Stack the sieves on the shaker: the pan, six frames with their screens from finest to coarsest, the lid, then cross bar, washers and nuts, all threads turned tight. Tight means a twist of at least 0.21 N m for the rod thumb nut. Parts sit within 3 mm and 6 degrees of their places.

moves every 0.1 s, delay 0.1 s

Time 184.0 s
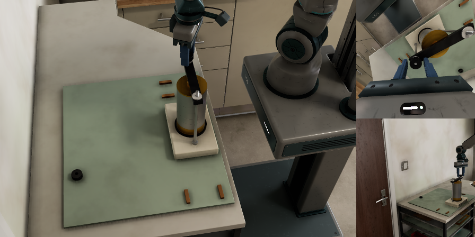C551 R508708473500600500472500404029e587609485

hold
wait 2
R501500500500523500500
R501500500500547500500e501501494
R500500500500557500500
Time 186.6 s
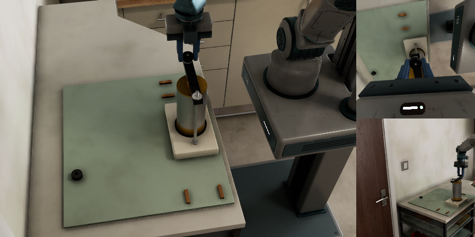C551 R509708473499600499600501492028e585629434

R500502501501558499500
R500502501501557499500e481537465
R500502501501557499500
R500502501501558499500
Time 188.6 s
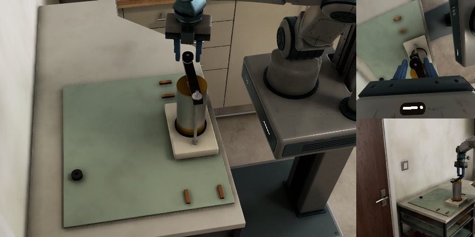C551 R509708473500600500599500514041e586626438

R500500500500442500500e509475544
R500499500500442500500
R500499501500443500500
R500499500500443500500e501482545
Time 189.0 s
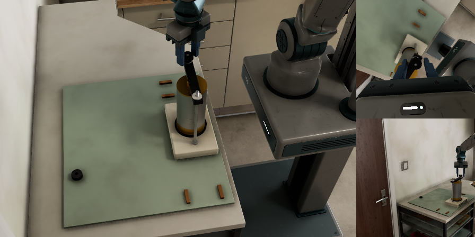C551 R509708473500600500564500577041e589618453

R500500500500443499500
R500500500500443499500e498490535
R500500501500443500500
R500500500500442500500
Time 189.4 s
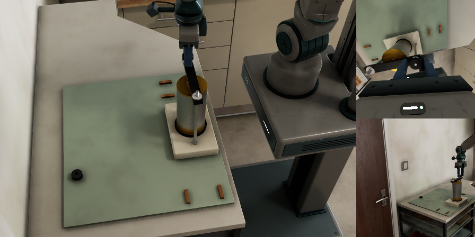C551 R508708473500600500486500599041e588612470

R500500500500442500500e498497518
R500500500500443500500
R501500500500443500500
R501500500500442499500
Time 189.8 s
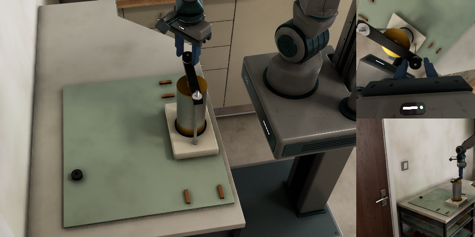C551 R509708473499600500417499556041e588610479

R500499501500442499500e498499506
R499499500500442500500
R500500499500443500500
R501500500500443500500
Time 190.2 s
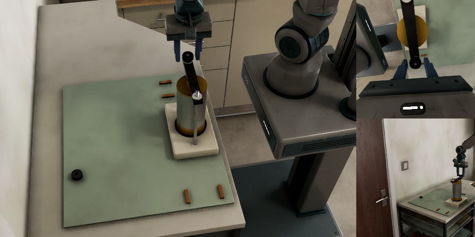C551 R509708473500600500406500466041e587610483

R500500501500442500500
R500500500500442500500
R500500500500446499500
R500500500500466499500
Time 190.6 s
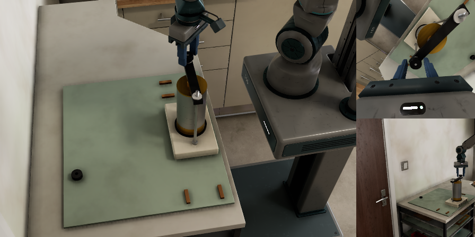C551 R509708473500600500453500412041e587610484

R500500500500487500500
R500500500
R500500500500500500460
hold
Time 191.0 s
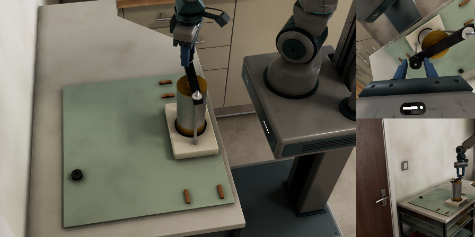C551 R509708473500600500472500404029e586609485

hold
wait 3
R500500500500523500500e501501495
R500500500500547500500
R500500501500557500500
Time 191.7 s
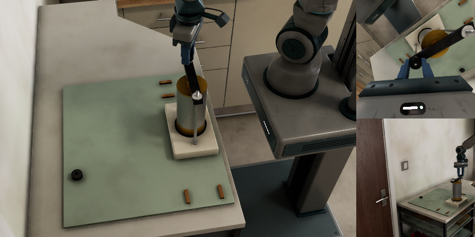C551 R509708473500600500461500408028e586610485

R500500501500557501500
R500500501500558501500
R500500501500558501500e501501493
R500500501500558500500
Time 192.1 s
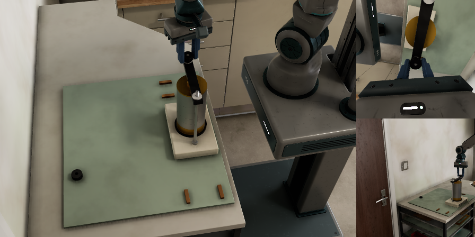C551 R509708473500600500403500477028e587610482

R500500501500558500500
R500500501501558501500e502501490
R500500501501558500500
R500500501501558500500e502502486
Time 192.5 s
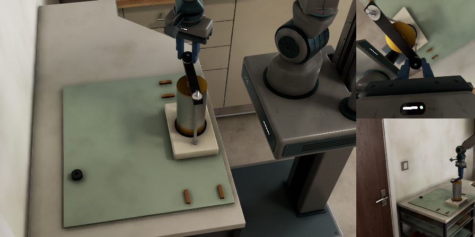C551 R509708473500600500418500557028e587610479

R500501501501558500500
R500501501501558500500e503504480
R500501500501557500500
R500501500501558500500e502508468
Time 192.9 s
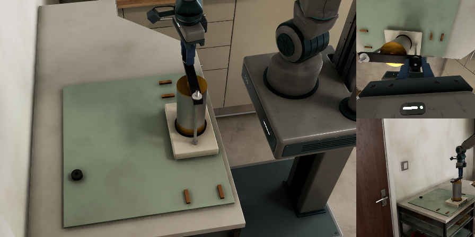C551 R508708473500600499487501599028e588612472

R500501500501558500500
R500501500501558500500e500514457
R500501500501557500500
R500501500501557500500e496522450
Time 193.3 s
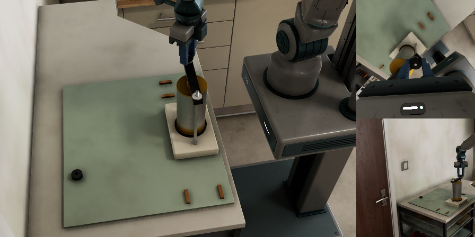C551 R509708473500600499565501576028e589617455

R500501500501558500500
R500502500501558500500
R500502500501558499500e488531454
R500502500501558499500
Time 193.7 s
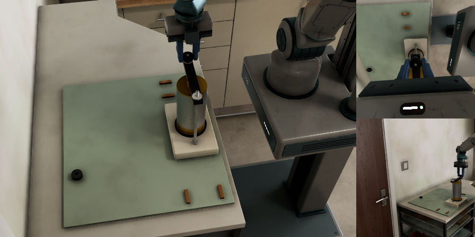C551 R509708473499600500600501503028e586628436

R500502500501558499500
R500502500500557500500e482536463
R500502500500557500500
R499502500501558500500
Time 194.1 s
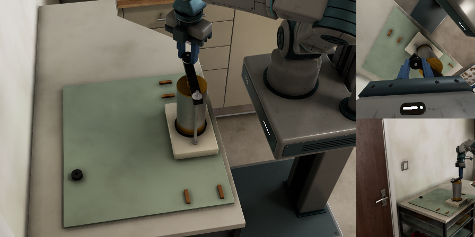C551 R509708473500600500569500428028e579642420

R499502500501554500512e480537475
R499502500501534500500
R500502501500513500500
R501499501500502500500
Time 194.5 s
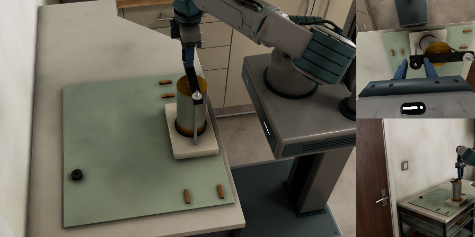C551 R508709473500600500516500401040e574652414

hold
hold
hold
hold
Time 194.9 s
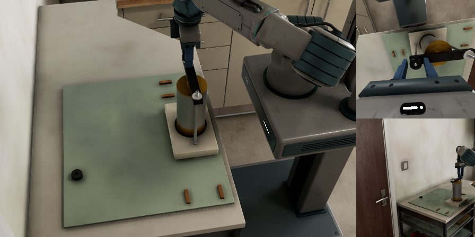C551 R508709473500600500514500401040e574652414

R500500500500477500500
R500500500500454500500e516471519
R501499501499443500500
R501500501499442500500e518465529
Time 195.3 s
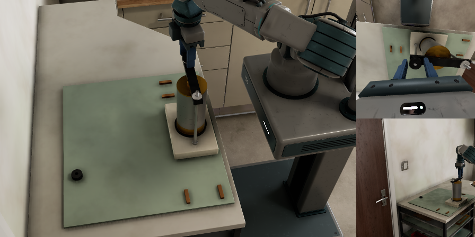C551 R508709473500600500544500410040e577646417

R500500500500442500500
R500500499500442500500
R500499500500442500500
R500499501500443500500e512470541
